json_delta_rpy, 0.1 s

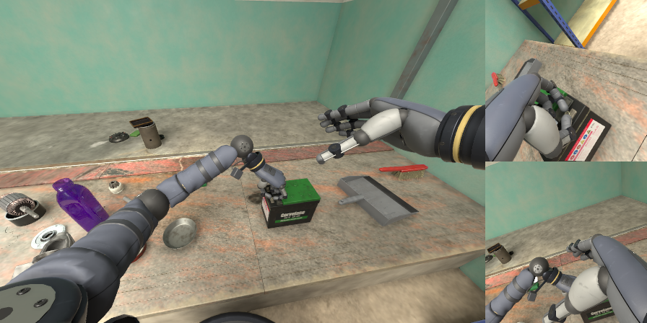R 423 -24 799, 9 82 -57, 99 -2 13, 96, tips 15 -12 123, 21 106 124, 4 106 125, -13 107 122, -28 104 102. L 536 53 474, 0 -9 -100, 2 100 -9, 0, tips 18 -36 106, 19 -57 107, 7 -44 65, -10 -40 58, -21 -41 53. Camera 132 28 939, 75 26 -61, 32 -95 0

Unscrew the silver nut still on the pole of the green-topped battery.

{"left": {"position": {"x": -0.2, "y": 0.4, "z": 0.1}, "rotation": {"roll": 0.1, "pitch": 0.0, "yaw": 7.4}, "little": {"little_x": -0.2, "little_y": -0.6, "little_z": -0.9}}}
